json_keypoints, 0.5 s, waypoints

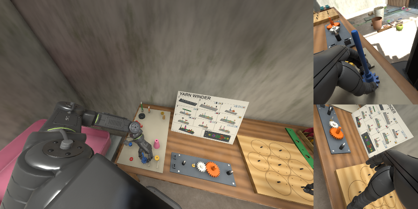R 400 -462 209, 0 0 -100, 58 82 0, 81, tips 13 -10 103, 18 89 104, 3 90 105, -11 90 102, -24 88 86. L 260 200 37, -47 -10 -88, -20 98 0, 29, tips 13 -19 104, 20 -60 105, 6 -60 105, -8 -34 55, -18 -33 50. Base. Camera 123 39 700, 61 34 -72, 49 -87 0
{"right": {"points": [399.9, -462.0, 329.0, 370.5, -502.9, 209.0, 428.6, -420.8, 208.9], "thumb": [12.6, -10.5, 103.3], "index": [17.7, 89.1, 104.2], "middle": [3.3, 89.7, 105.3], "ring": [-10.5, 90.0, 102.1], "little": [-23.7, 87.9, 85.7]}, "left": {"points": [316.4, 211.3, 142.2, 255.1, 223.7, 36.9, 264.7, 176.0, 36.9], "thumb": [12.6, -19.0, 104.2], "index": [20.0, -60.3, 105.1], "middle": [5.6, -60.1, 105.3], "ring": [-8.4, -34.0, 55.0], "little": [-18.1, -32.8, 50.1]}, "base": [0.0, 0.0, 0.000]}

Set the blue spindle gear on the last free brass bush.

{"right": {"points": [399.6, -461.8, 329.1, 370.2, -502.8, 209.2, 428.3, -420.6, 209.1], "thumb": [12.5, -10.3, 103.3], "index": [17.8, 89.0, 104.3], "middle": [3.3, 89.6, 105.3], "ring": [-10.6, 89.9, 102.2], "little": [-23.7, 87.8, 85.8]}, "left": {"points": [316.1, 211.0, 139.9, 256.2, 218.8, 34.4, 263.9, 180.8, 34.4], "thumb": [12.6, -23.2, 104.2], "index": [20.0, -56.2, 105.1], "middle": [5.6, -53.6, 105.3], "ring": [-8.4, -34.0, 55.2], "little": [-17.8, -32.9, 50.1]}, "base": [0.1, 0.0, 0.000]}
